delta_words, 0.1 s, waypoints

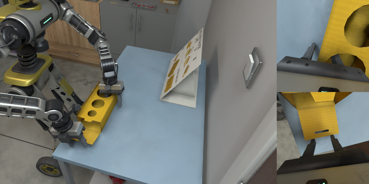R -204 711 489, 25 97 4, 96 -24 -17, 50. L -78 717 734, 15 97 -21, -96 19 21, 49. Base. Camera 1537, 4 65 76, 100 -6 0

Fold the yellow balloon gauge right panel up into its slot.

R right 2 up 11 away 12 tipaway 8 cw 9 tipright 6 open 1 L down 13 tipaway 0 open 1 B500500500
